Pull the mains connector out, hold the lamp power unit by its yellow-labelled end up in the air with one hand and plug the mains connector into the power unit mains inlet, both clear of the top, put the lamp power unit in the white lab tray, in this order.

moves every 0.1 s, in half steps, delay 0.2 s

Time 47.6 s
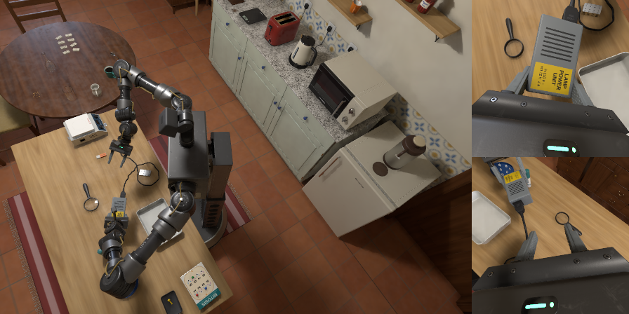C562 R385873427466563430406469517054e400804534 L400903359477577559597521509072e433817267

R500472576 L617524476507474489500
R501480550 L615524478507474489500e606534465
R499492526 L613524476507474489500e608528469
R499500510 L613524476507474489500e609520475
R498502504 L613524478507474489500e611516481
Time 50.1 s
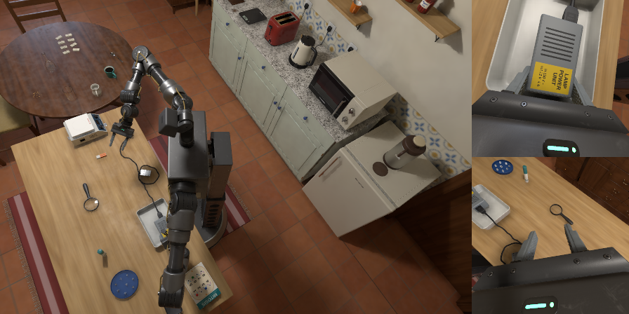C562 R386866444467564430406469517054e418801551 L459936344466579552583500555072e478844259

hold
L500504498498500500522
hold
hold
hold
hold
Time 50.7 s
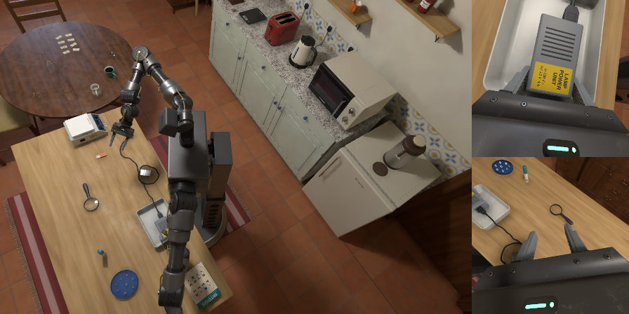C562 R386866444467564430406469517054e418801551 L459937344466579551583500555090e478844259

L500492500
L500478502
L500456500
L500438500
L495424491
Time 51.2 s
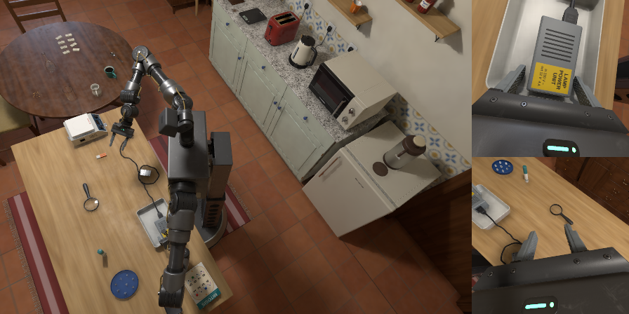C562 R386866444467564430406469517054e418801551 L459934344466579551584501555094e479842258

L490420481
L480422460
L470426443
L465432434
L466440436
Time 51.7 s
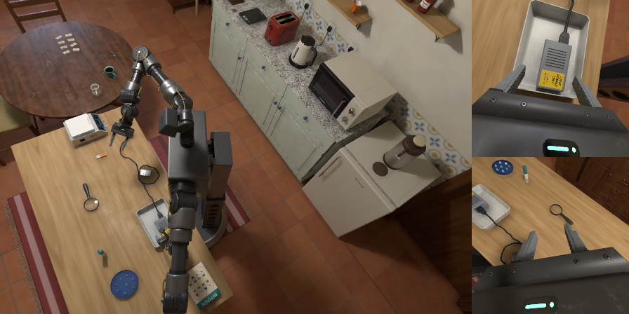C562 R386866444467564430406469517054e418801551 L456914339466579551583501555094e487820251

L475456449
L483474466
L491488485
hold
L500502500
